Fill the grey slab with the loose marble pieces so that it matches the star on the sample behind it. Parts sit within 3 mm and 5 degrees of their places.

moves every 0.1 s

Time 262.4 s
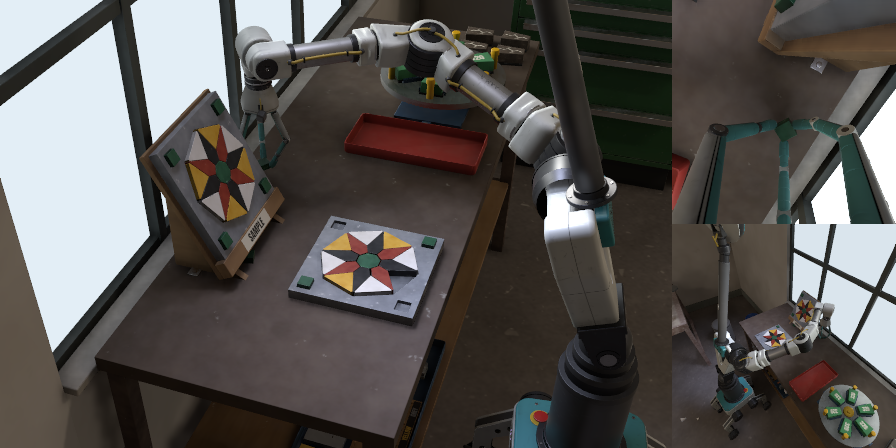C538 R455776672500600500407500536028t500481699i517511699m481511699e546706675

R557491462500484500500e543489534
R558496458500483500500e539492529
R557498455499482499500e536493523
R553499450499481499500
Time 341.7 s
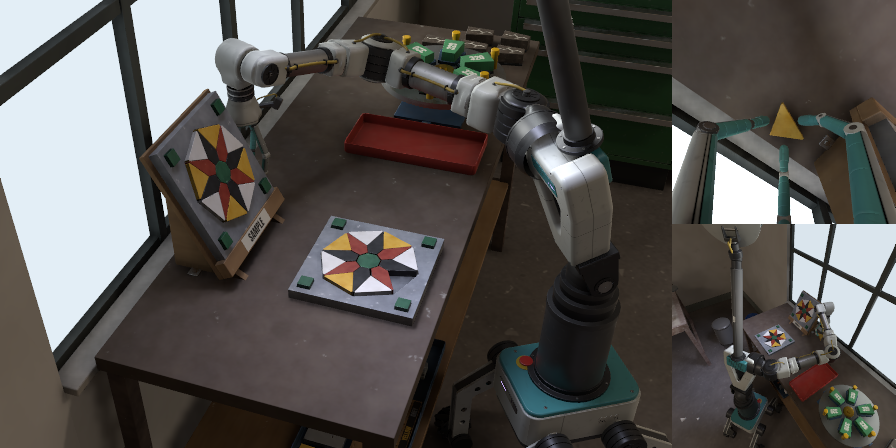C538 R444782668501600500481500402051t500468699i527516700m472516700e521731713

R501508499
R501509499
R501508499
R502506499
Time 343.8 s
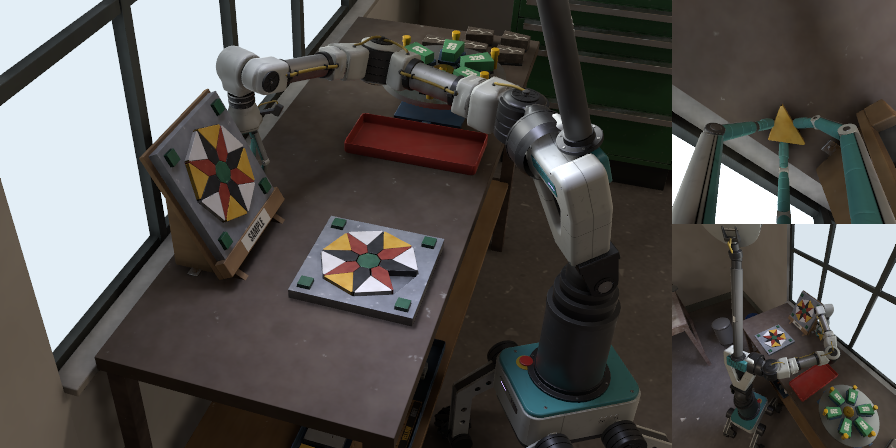C538 R444786668501600500481500402033t500477699i520511699m480511699e522733714

R503485499
R510475498
R520470496
R537472494e514492516
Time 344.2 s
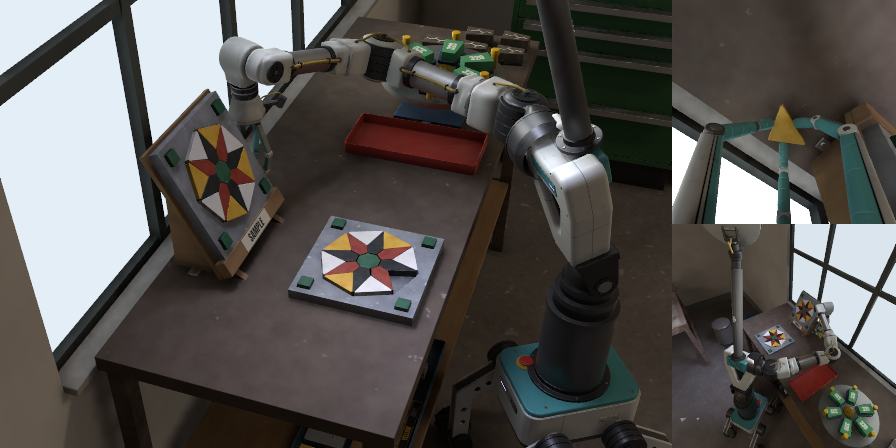C538 R447779667500600500481500402033t500477699i520511699m480511699e522731714

R553478491e522494524
R565487486e527497528
R570492480500500500500
R568496471
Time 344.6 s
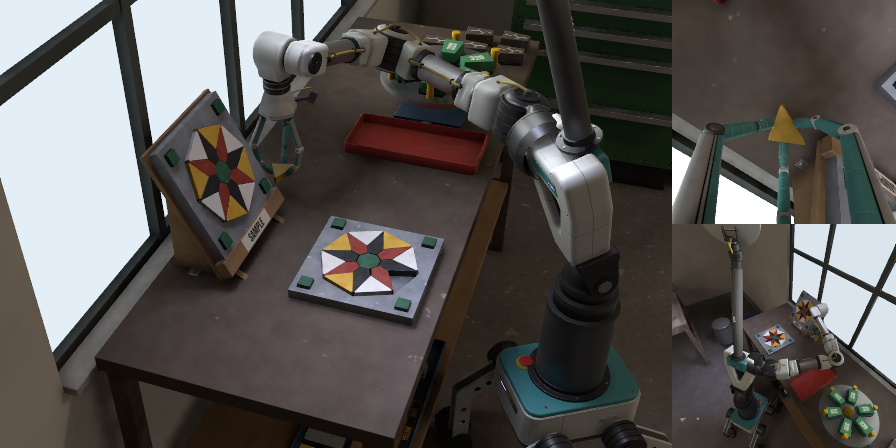C538 R466775663499600500481500402033t500477699i520511699m480511699e530729722

R563498462
R556499452
R550499444
R544499439e481493481
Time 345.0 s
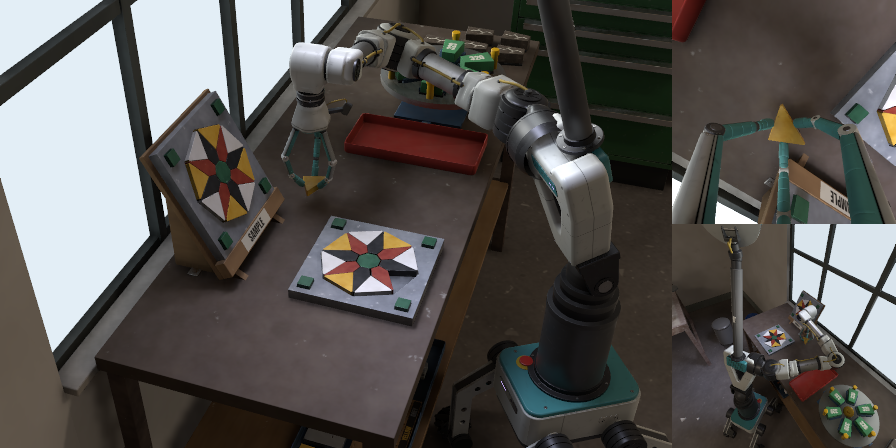C538 R482775651499600500481500402033t500477699i520511699m480511699e531729724

R541499436500501499500e477490476
R539499436
R539498435
R539498435
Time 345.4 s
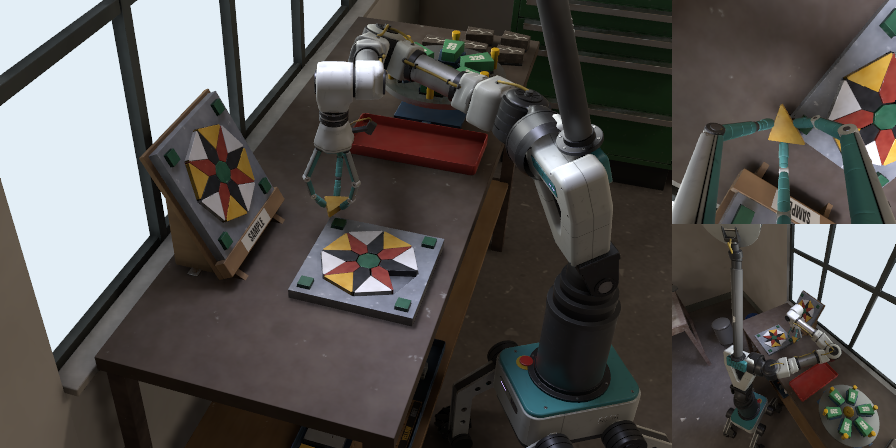C538 R496775628500600501480500402033t500477699i520511699m480511699e523725714

R539499435i490495497m510496498
R539499436e472490455
R539499436e474487451
R539498436
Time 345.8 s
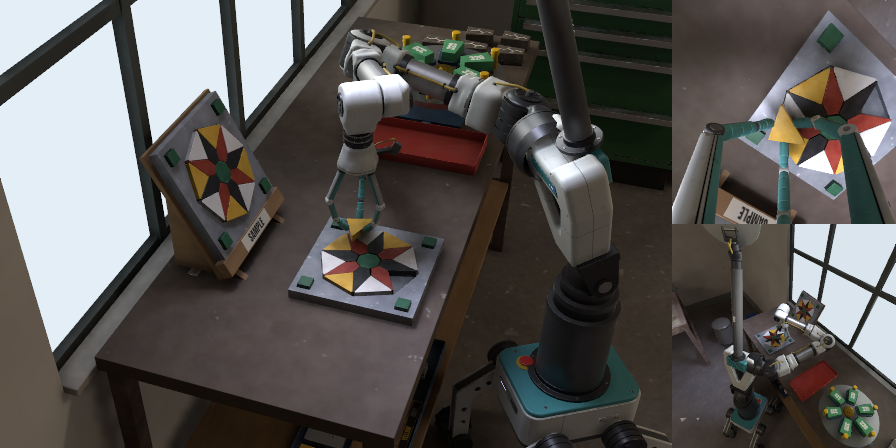C538 R508775608500600501480501402033t500477699i520511699m480512700e513721699

R539498436499501500500
R539499436
R538500437
R535500443
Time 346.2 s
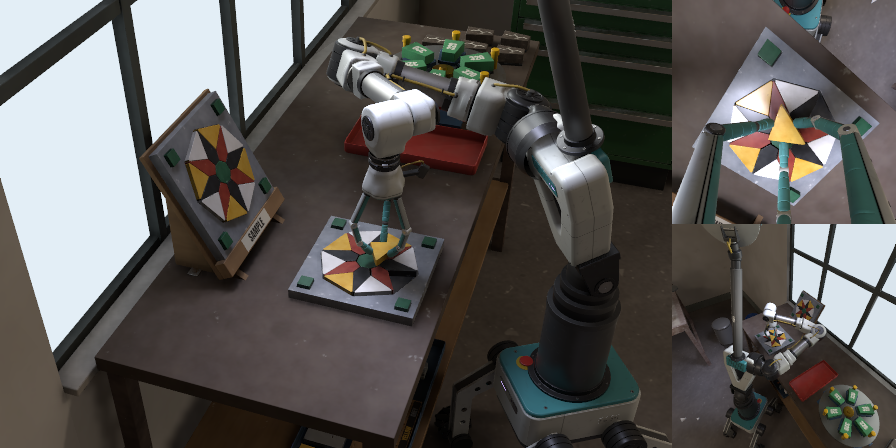C538 R520775588500600500479500402033t500477699i520511699m480512700e506717680

R530501452e491492452
R522503465
R515505476
R509505486
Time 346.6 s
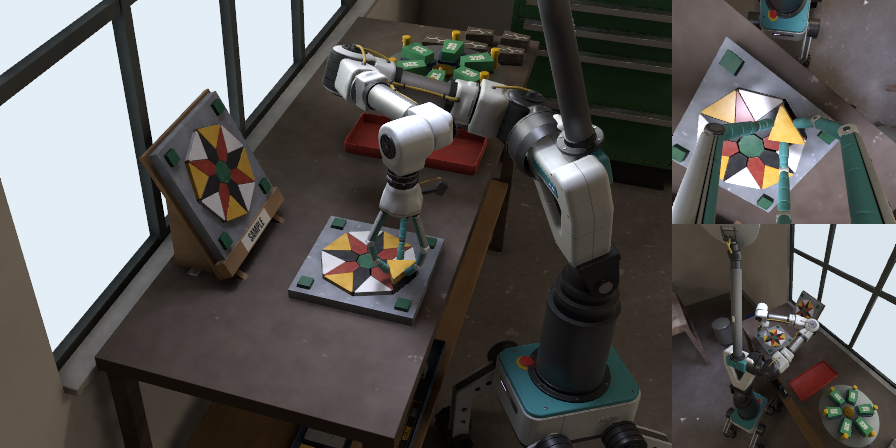C538 R527776577500600500479500402033t500477699i520511699m480512700e504714666

hold
hold
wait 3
R501500500500501500500
R501502500
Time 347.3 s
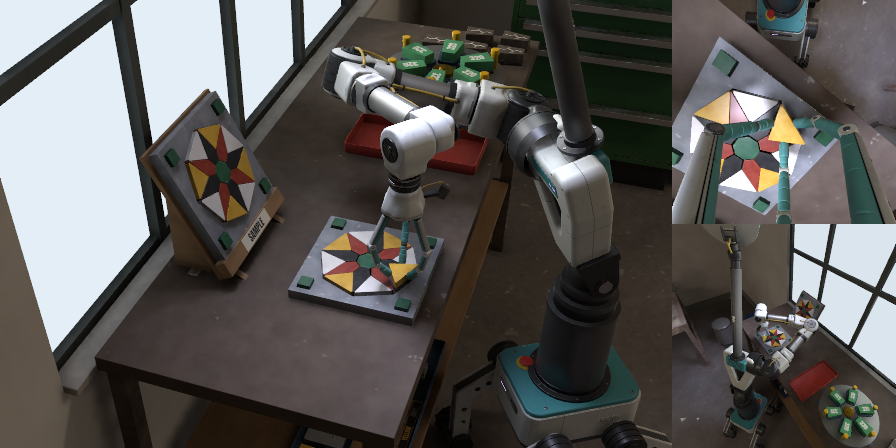C538 R527777576500600500479500402033t500477699i520511699m480512700e504715664

R501504500
R500505500
R500505501
Rt500506498i490496497
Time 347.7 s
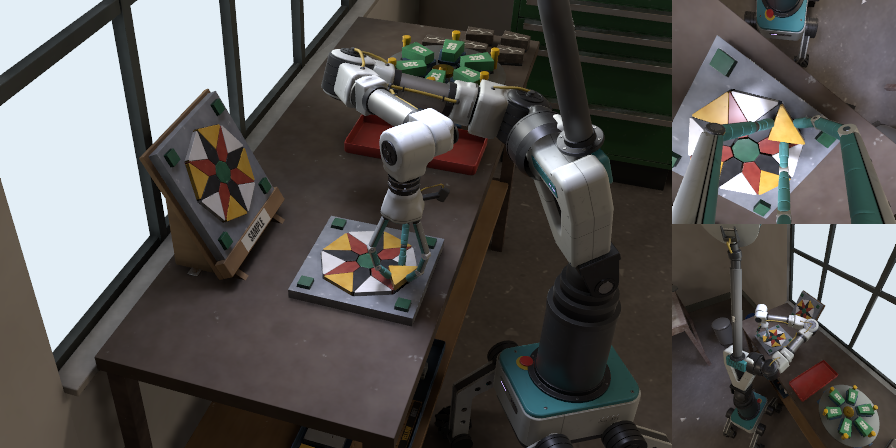C538 R527779577500600500478500402033t500477699i520511699m480512700e503716664

hold
hold
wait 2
Rt500504499i493496498m508497498
Rt500501500i498499500m503499500
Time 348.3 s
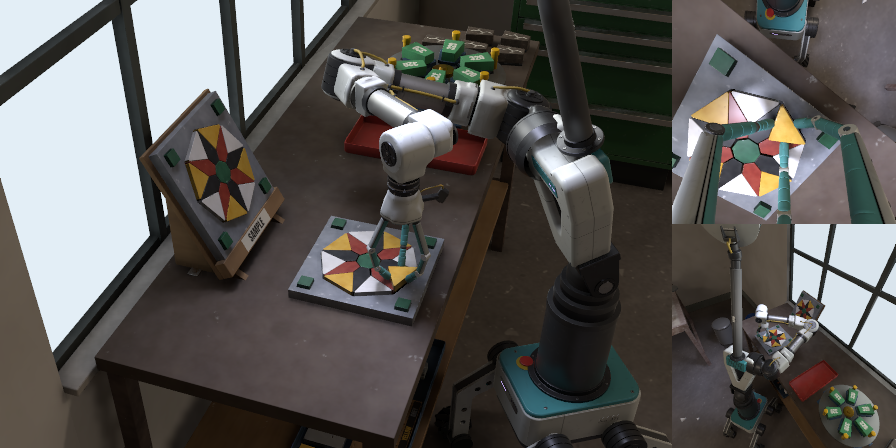C538 R527779577500600500478500402033t500477699i520512699m480512700e503716665

Rt500499500i501500500m499500500
Rt500499500i501501500m499500500
Rt500498500i501501500m498501500
Rt500497500i503502500m497502500
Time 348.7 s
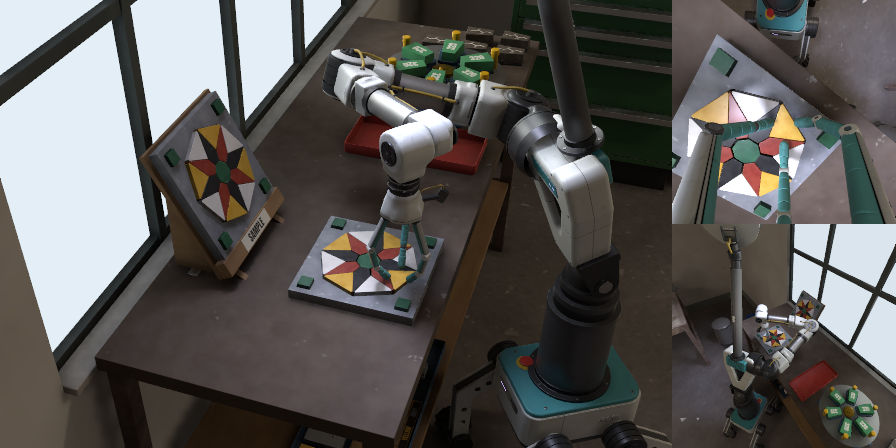C538 R527779577500600500478500402037t500476699i521513700m478513700e503716665

hold
Rt500498501
R501499499
Rt500499500m500500499
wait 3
R501492499t500497500i503501499m497501500
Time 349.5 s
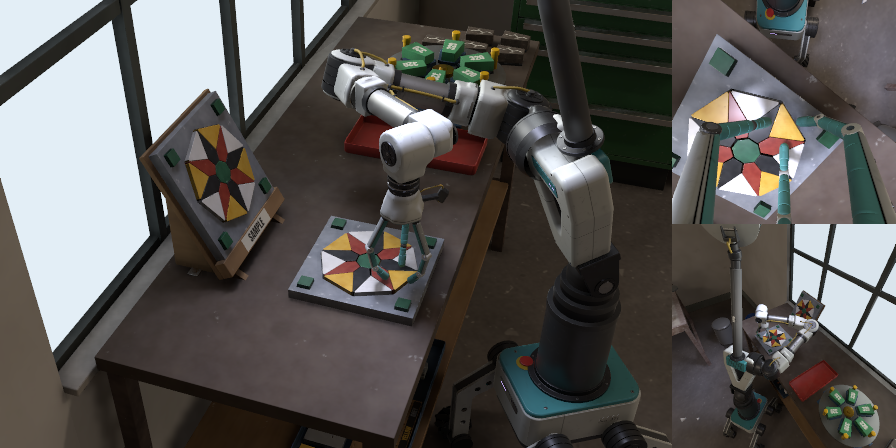C538 R527779577500600500478500402043t500472699i524514700m476514699e503716665

R500483500t500491500i508504499m492504500
R496473501t500486500i512507500m488507500
R491465504t500488500i510506500m490506500
R481458507
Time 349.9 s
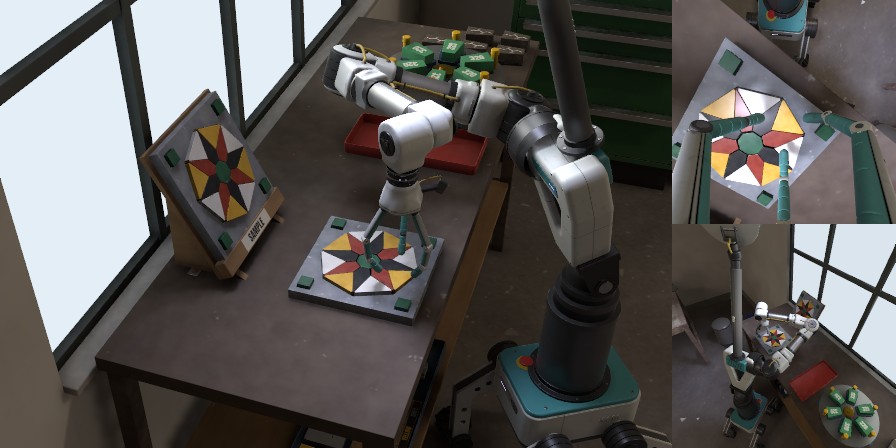C538 R526773577500600499478500402070t500458699i536521699m464521699e504713665

R473454511e508481515
R464452514e513471519
R459452517e515469521
R459455517e517466520
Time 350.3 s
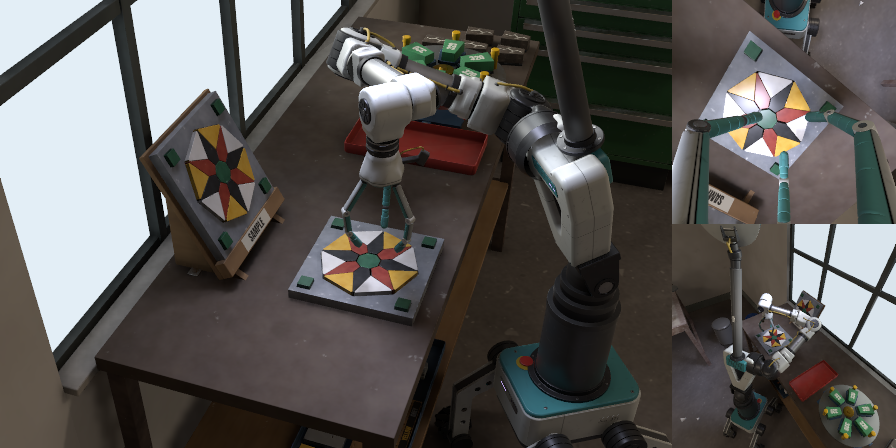C538 R515759581500600500478500402074t500456699i538522699m463522699e508705670

R462460516e514474515
R469468512e511479510
R477475509e509483506
R488484505
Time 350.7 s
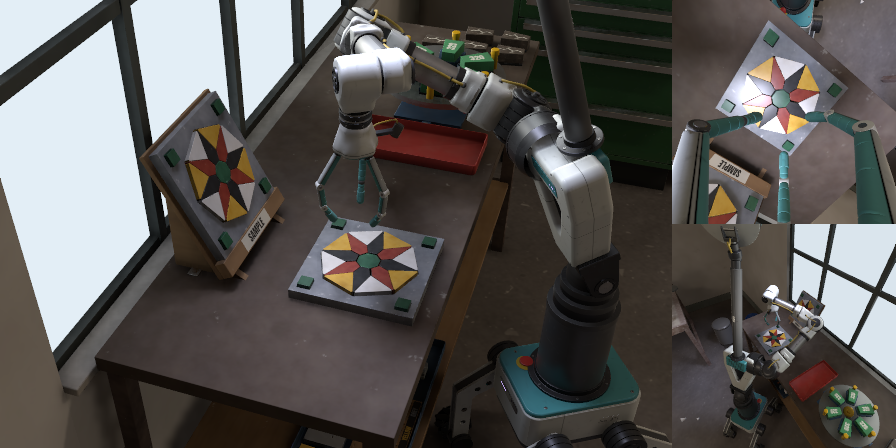C538 R504748586501600499478500402074t500456699i538522699m463522699e512697674

hold
hold
hold
R501499499
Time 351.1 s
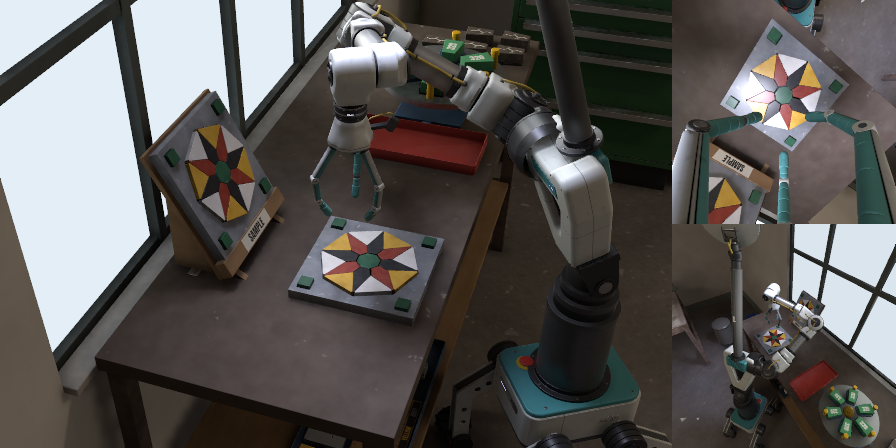C538 R503746586500600500478500402074t500456699i538522699m463522699e513695675

hold
hold
hold
hold
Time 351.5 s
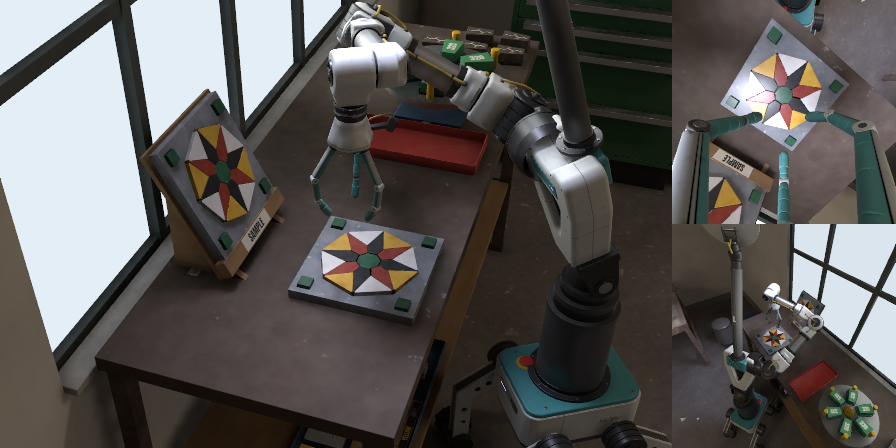C538 R502746586500600500478500402074t500456699i538522699m463522699e513695675

hold
hold
hold
hold
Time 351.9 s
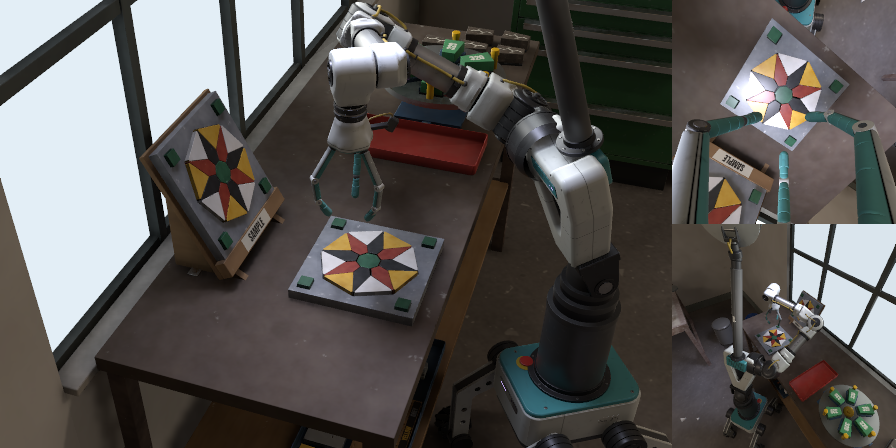C538 R502746586500600500478500402074t500456699i538522699m463522699e513695675

done
